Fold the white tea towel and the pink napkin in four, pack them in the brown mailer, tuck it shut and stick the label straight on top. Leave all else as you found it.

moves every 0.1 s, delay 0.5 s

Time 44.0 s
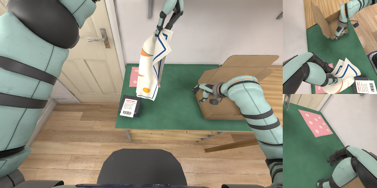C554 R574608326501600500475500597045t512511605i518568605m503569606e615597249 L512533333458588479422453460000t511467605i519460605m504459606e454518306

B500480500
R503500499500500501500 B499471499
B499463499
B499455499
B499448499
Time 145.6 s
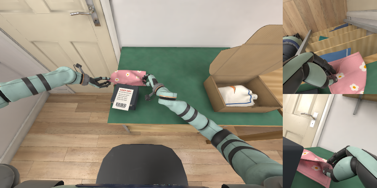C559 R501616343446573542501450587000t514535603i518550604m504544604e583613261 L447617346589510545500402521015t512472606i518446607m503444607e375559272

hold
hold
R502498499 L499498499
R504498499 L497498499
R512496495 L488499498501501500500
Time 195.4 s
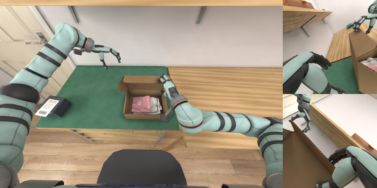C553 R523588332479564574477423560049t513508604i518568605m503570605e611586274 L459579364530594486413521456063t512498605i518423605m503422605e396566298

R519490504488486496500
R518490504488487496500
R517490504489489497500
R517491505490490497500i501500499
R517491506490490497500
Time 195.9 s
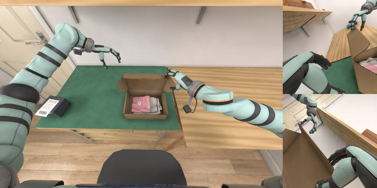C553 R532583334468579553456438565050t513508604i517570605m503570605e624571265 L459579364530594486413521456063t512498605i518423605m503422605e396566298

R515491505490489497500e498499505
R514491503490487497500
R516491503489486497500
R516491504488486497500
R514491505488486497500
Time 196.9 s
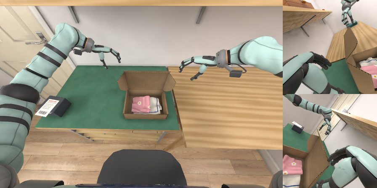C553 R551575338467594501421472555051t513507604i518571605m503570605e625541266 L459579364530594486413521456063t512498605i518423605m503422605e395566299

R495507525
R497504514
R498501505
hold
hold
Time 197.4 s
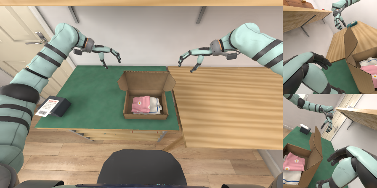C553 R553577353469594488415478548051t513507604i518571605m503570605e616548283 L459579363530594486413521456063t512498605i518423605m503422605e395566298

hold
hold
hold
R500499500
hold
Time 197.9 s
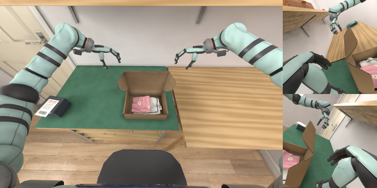C553 R552579361469594488415479548051t513507604i518571605m503570605e610550289 L459579363530594486413521456063t512498605i518423605m503422605e395565298

R499498499
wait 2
R488507497t500497500i500503500m500504500 L511506498t500499500i500501500m500502501
R477516496500500499500t500496500i500505500m500505500e494505506 L522515497500500501500t500495500i500504500
R474521496t500496500 L525520496t500499500i500501500
R475522496500501500500 L524522495t500495500i500504500m500502500
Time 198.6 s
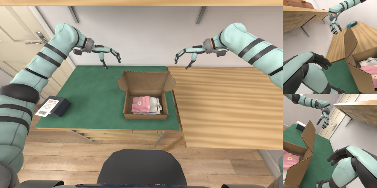C553 R552579361470595488415479548051t513507604i518571605m503570605e610550289 L459579363530594486413521456063t512498605i518423605m503422605e395566298

R480520494499503501500 L520520494500497499500t500501500i500499500m500500499
R484517492498506502500 L515517492499494498500
R487510490497511503500 L512510489496489497500m500499500
R488503489496514504500 L511503487495486496500
R486502483501514505500 L512501482501486495500
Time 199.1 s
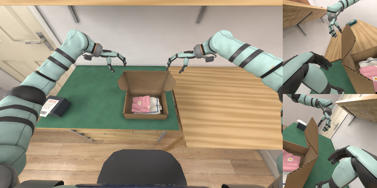C553 R542587360470595488415480549059t513504604i518575605m503575605e609552290 L467586362529595486412520456059t513496605i518425605m503424606e398569299

R485503477508512505500 L513503476508489495500
R490505473514506504500 L509505473513494495500
R495507473517501502500e515497481 L503507473516499496500t502498500e488526473
R498508474518499501500 L501509473518501497500
R498510473518498502500t503503500 L500511474518502498500t503497500
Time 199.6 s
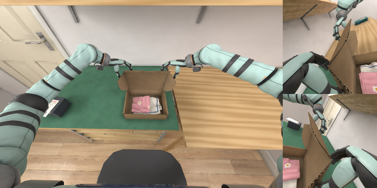C553 R534594356464593490426478564060t512503604i518576605m503575605e610554289 L476593357536593487423522440060t512497605i518425605m503424605e397575296

R497513474517498502500t503503501 L499513476518502498500
R497515476518498501500t504503501 L500515477518502498500t504497500
R499516478519498501500t504503501 L500516477518501498500
R500518479518499501500 L500518478518501499500
R500520481518500501500t505504500 L499520480518502499500
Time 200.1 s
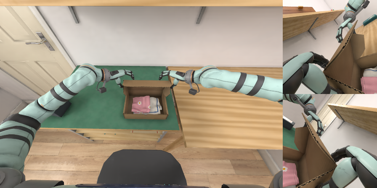C553 R530598344459589519432457559062t511501604i518576605m503575605e619552278 L479597345543589516429544445062t511498604i518425605m503424605e389587283

R500521483519499500500 L499521482518502499500t504497501
R501523486518499500500 L499523484518502499500
R501524487518499500500 L499524486518502499500
R501523488517499500500 L498523488516501499500
R501520491514500500500 L498519490514501499500
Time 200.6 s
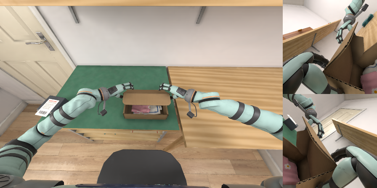C553 R529606332456578545431438539061t511502604i518576605m503575605e623574263 L478606333546577543429562465061t512498604i518425605m503424605e386601264

R501512495508501500500t504502501 L499511494508501500500
hold
L500500499500500500500
hold
R502500501499501499500t503500500i500503500m500503500 L498498499t502501500i500497500m500498500
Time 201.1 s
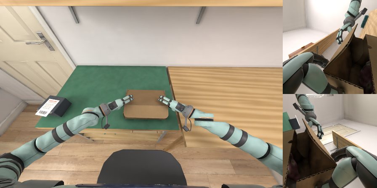C553 R530617325454558567431429514060t513503604i518576605m503575605e619594246 L478617327549559564430571489060t513496605i518425605m503424605e383602252

R507499501495505496500t503497500i500505500m500505500 L486492501t502508500i500491500m500492500
R512496500490508492500t502496500 L475487505499501500500t502511500i500493501m500491500
R511494497488509492500t500496500 L481487512495503504500t499509500i500494500
R509493496487509493500t497497499 L494489520491506508500i500498500
R506493497485508496500 L503491524488508510500t498501500
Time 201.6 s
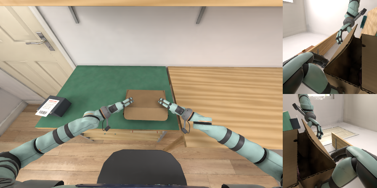C553 R530619324454555569431429511060t514503605i518576605m503575605e618597242 L477619326550556567430571493060t513496605i518424605m503424605e381600252

R504494498484507499500t498499500 L506491526487508511500
R502494498484506500500e505487515 L506491527488507511500
R501494496484505500500e505486517 L506490526489507511500
R500494495484505500500e503488516 L505490525488507511500
R500493495483506500500 L505491526488507512500
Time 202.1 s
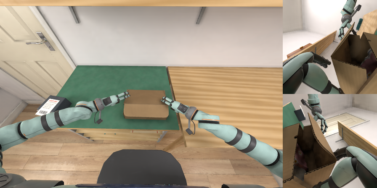C553 R535617323471574561426442534070t514498605i518581605m503580605e621593241 L471615332549565557424564491079t514507604i518416606m503415605e374583263

R500493495483506500500i500499501 L509493526488507512500
R499494496484506500500 L514497525489507511500
R499494497484506500500 L524503522491506510500
R499494497483506500500 L533509518492504508500e556500523
R498494497483506500500 L538512516493504507500e551513519
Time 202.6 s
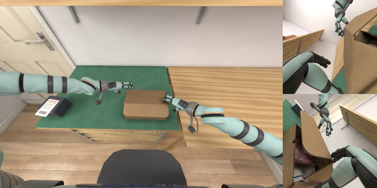C553 R536616320477589538432457559071t513498605i518581605m503580605e623588247 L474612346541585534412547490080t513507604i518415606m503415605e386545293

R497495497483506500500i500498500 L538514515494504506500e547521515
R495495497485507501500i500497500 L537514515494503506500e545526511
R493495496486508501500 L536514514495503505500e545531508
R488496497489511502500i500497500 L530511510496503504500e536530504
R481497500493514503500 L521507506497502503500e526526501
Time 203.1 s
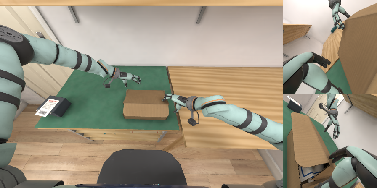C553 R535613318479597511440479577071t513498605i518582605m503580605e623581257 L485614358528595513404529493080t513507604i518415606m503415605e417529308

R477498501494516503500 L510505502
R475498501495516503500i500501500 L503501500
R468500501498510502500t500501500
R462501502500504501500m500500501
R466500502i500501500
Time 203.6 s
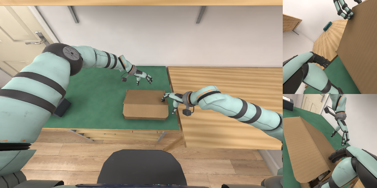C553 R531611316476597490455498589070t513498605i518579605m503581605e619578267 L503621366518598501402518498080t513507604i518415606m503415605e441541314

R475499501
R486499499 L499498498
hold
Rm501499500
Rt500501500
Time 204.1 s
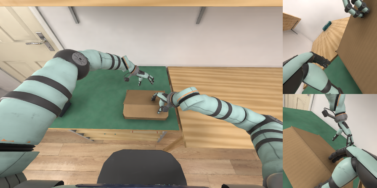C553 R515612318471595490473502596071t513497605i518580605m503581605e606587280 L505622367517598501402517498080t513507604i518415606m503415605e445546314

Rm500498500 L499500498
R498498499t500501500m500498500 L499508494
R498497498 L500516490500501500500e496515501
R498498498501500501500 L499521490
R499500500502500501500 L499522492
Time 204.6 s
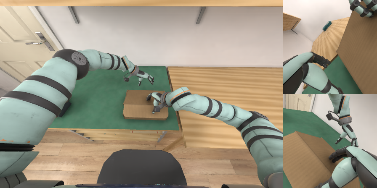C553 R510612318470595490473502596071t512497604i518581605m504582606e600589284 L505622367518598501402518498080t513507604i518415606m503415605e444545314

R499500501502500501500 L500521493
R500501501503500501500m500501500 L499518494
R501505506508500502500 L499511496
R500509512511500503500 L500503497
R500512515509500502500 L500500497500500500500
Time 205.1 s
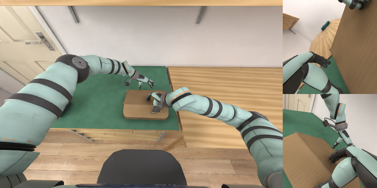C553 R509612318470595491473501596070t513498604i518581605m504580605e600589284 L505630364518598500402518498080t513507604i518415606m503415605e443550314

R501513516 Lt503500500
R500514508507500502500t497507501
R500515498512499503500t496509502 Li501498499
R500515491514499504500t496510502 L500499498500500500500t502494502i500502501m500502500
R500513489513499504500t495511502 Lt501488502i500506501m500504500
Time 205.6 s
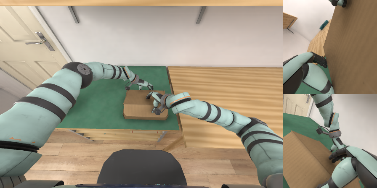C553 R510615322466594502473489596075t514493604i518581605m504581605e601593280 L505637362517598500402517499080t511507604i517415606m503415605e443556314

R500508492509499503500t496512501 Lt501490502
Rt496511501 Lt502495501m500501500
Rt498506501i500497501m500499500 Lt502501500i501499500m500499500
Rt499508501i500494501m500497500 Lt502504500i501498500m500498500
R500500500500500500500 Lt502505499i501497499m500498500
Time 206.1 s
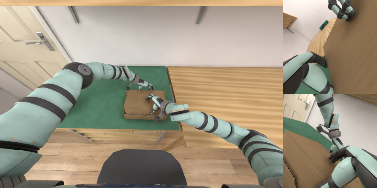C553 R510623323462591517473471592074t514494604i518581605m504581605e602601270 L505637362517598500402517499077t511505605i517416606m503416605e444556314

R501498494495501498500t500510501i500495500m500497500 Lt502504499m500498500
R502496486489502496500t499507501i500499500m500498500 Lt502503500
R501499481485501495500m500496500 Li500498500
R500504481484501495500t500494499i500506499m500499500
R499506486484500495500m499498500 Lt500501500i500499500
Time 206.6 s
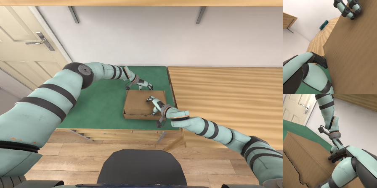C553 R510624322460589521473466590069t513497605i518577606m504580605e603604265 L505637362517598500402517499071t511501606i517418606m503417605e444556314

R499496503504500501500 Lt500503499i500499500m500499500
R500494507510500503500i500501500
R500497501t500499500
hold
Lt501501500
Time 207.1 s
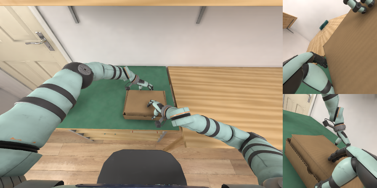C553 R511625314467594501474490596066t513502605i518578606m504582605e601602268 L505637362517598500402517499077t512505605i517415606m503415605e443556314

R499498500501500500500
R499497501502500500500
R499496502503499501500
R500496502504499501500 Lt501499500
R500497501502500500500
R499501493495501498500
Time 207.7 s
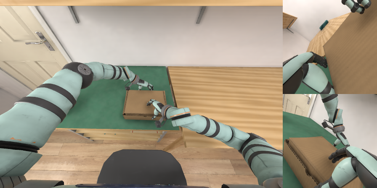C553 R511624315465593507474484595070t513498605i518580605m503580605e601603267 L505637362517598500402517499081t512508604i517414605m503415605e443556314

R498504486488501496500
R498505488485500496500
R499504494484500496500e496490518
R499505496484500496500e496488520
R499504497486500496500
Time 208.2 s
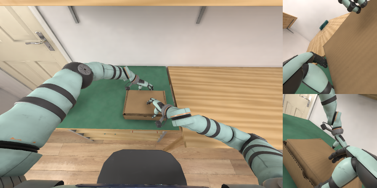C553 R511623316465593509473481594070t513498605i518580605m503580605e602603267 L505637362517598500402517499080t513507604i517414605m503415605e443556314

R499502498491500498500
hold
Rm500498501 Lt499500500
hold
R500497499t500503500i500497500m500495501 L499494499t500495501i500502500m500503500
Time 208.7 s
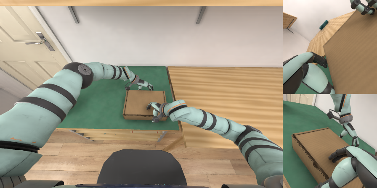C553 R510627311471594483473509596071t513498605i518580605m503582605e599600274 L505637362517598500402517499080t513507604i517414605m503415605e443556314

R501483502t500508500i500491500m500490501 L499478501t500489501i500507500m500509500
R502471505500498500500t500511500i500488500m500488500 L495463502500499500500t500487500i500510500m500512500
R503476508502493499500t500511500i500489500m500488500 L482462497501496498500t500490500i500510500m500512500
R504487511504488499500t500511500i500488500m500488500 L468468490503493496500t500491500i500510500m500512500
R504493512505485499500t500510500i500495500m500495500 L457477484504490495500t500489500i500510500m500512500
R504495512505484498500t500503500i500495500m500495500 L451486480504488495500t500489500i500510500m500507500
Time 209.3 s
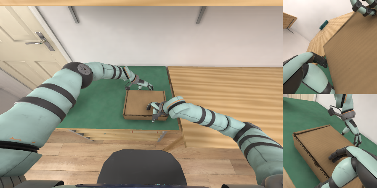C553 R510626311472594478474514595069t513498605i518580605m503581605e599598277 L505636362517598500402517499079t512506604i517415606m503415605e443555314

R505497513505484498500t500503500m500497500 L449490479504488495500t500497500i500506500m500505500
R506497514505484499500t500500499m500499500 L449490480504489494500t500497500i500505500m500503500
R507498515505484499500t500506499i500496499m500498499 L449491480503489494500t500498499i500503499
R508498515505484499500t500502500i500499500m500499500 L449491480503488495500t501489498i500507499m500504499
R507498514505484499500t500503500i500497500m500498500 L450491480504488495500t500498500i500503500m500501500
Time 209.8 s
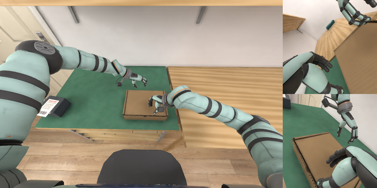C553 R513617316477595479459510590037t513514605i518563606m503564605e601591281 L493620360522597507403522489045t513490605i517430606m503433605e423538312

R507498514505484499500t500507499i500495499m500497499 L450491480504488494500t501492499i500506499m500503499
R508498515505484498500t500499500i500501500m500500501e496499505 L450491480504488494500t500504500i500498500m500499500
R508498515505484498500m500501500 L450492480505489495500t500503500
R507498515506484499500 L451492480505489495500
R508498515506484499500 L451492480504488494500
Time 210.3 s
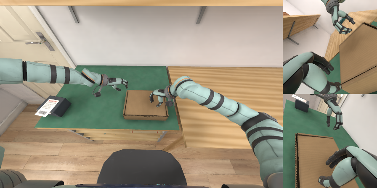C553 R517617325486597482433504574029t513518604i518559605m503561605e604587283 L466615349528594520411533470030t513481604i517439605m503439605e389538295

R508498515505484498500 L451494479504488494500
R508498515505484498500 L451496478505488494500
R508498514505484498500 L452501476505488495500
R508498514505484498500 L454506474504488495500
R508499514505485499500 L455509474504488495500
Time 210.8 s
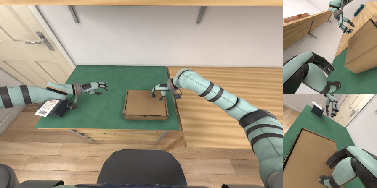C553 R521616334493599488413500550029t513518604i518560605m503560605e602585285 L439610339531588535423545454029t513481604i517440605m503440605e368543265

R507499512504487499500 L454511473505488495500
R504498506503493499500 L454511472505489495500
R502498501 L455511472504489495500
R501498499500500500500 L455511472504488495500
L455511472504488496500
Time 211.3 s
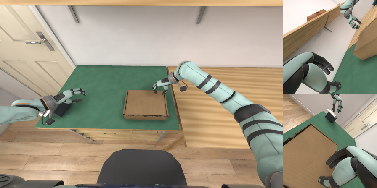C553 R525616343499600496402500521030t513518604i518560605m503561605e599583290 L412609328531582548440556443030t513481604i517440605m503439605e364536245

L455512472504489496500
L455512472505488495500
L455512473505488495500
L455513476504488496500
L456516485504490496500e496528498
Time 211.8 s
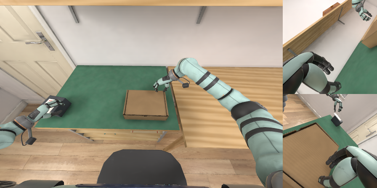C553 R527616347500600500400500509030t513518604i518560605m503561605e597582292 L387615313527575561459566437030t513482604i517440605m503439605e365533241

L459517494503492497500
L468515501502494498500
L479511502501495499500
L490504500
hold
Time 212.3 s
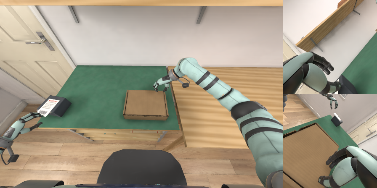C553 R527616347500600500400500509030t513518604i518560605m503561605e597582292 L362621300519568571479574436030t513482604i517440605m503439605e363541238

hold
L501499499
hold
hold
hold
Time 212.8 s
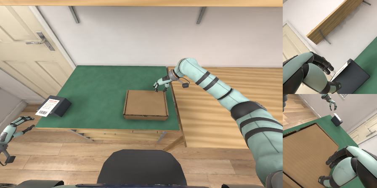C553 R527616347500600499400500509030t513518604i518560605m503561605e597582292 L347628300516564575487577437030t513482604i517440605m503439605e362553238

hold
L504499509
L506501519
L507500522
L506499521
L505499518
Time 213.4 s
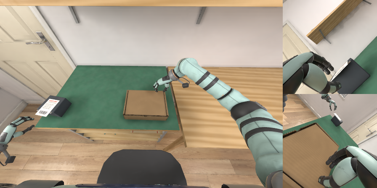C553 R527616347500600499400500509030t513518604i518560605m503561605e597582292 L347629300515564575488576437030t513482604i517440605m503439605e362553238

L504498514
L502498507
hold
hold
hold
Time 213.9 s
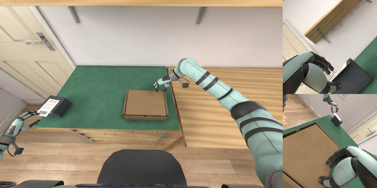C553 R527616347500600499400500509030t513518604i518560605m503561605e597582292 L349629309515564575488577437030t513482604i517440605m503439605e362555241

hold
L501497499
hold
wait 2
Lt499499501i501502501m500502501
Lt500496500i501504499m500504499
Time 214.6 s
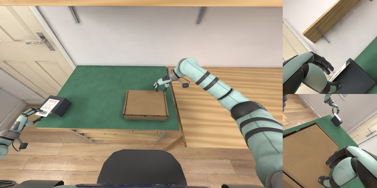C553 R527616347500600500400500509030t513518604i518560605m503561605e597582292 L350630313515564575488576437030t513482604i517440605m503439605e363556242

Lt500495500i501504499
Lt500494499i501504499m500504498
Lt500495500i500504499m500504499
Lt500495500i500504499m500504499
Lt501495500i500504499m500504499
Lt501495499i500504498m500504498
Lt501495499i500504499m500504498
Lt501495499i500503499m500504498
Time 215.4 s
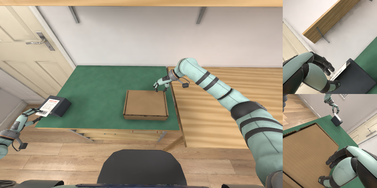C553 R527616347500600500400500509030t513518604i518560605m503561605e597582292 L350629313515564575488576437021t513477604i519444604m503443604e362556242

Li500502500m500503499
Lt501496499i499503499m500503498
Lt500499501m500503499
Lt500498500i500503499
Lt500497500i500503499m501502499
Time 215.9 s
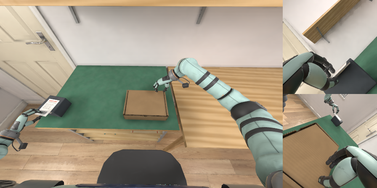C553 R527616347500600500400500509030t513518604i518560605m503561605e597582292 L350629313515564575488576437008t514470604i519450602m503450602e362556242

Lt500495499m501503499
hold
Lt500494498
Lt500493498i500502500
Lm500502499
